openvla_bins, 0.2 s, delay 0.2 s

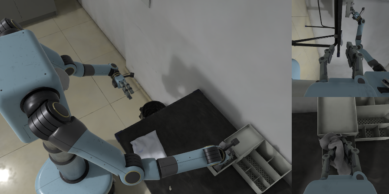R 377 271 1175, 53 18 83, 53 69 -48, 5. L -91 -8 1461, 54 70 -47, 4 -57 -82, 36. Camera 1185, 2 -58 -81

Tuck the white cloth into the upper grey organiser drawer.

121 133 125 125 124 131 16 128 128 128 128 128 128 89
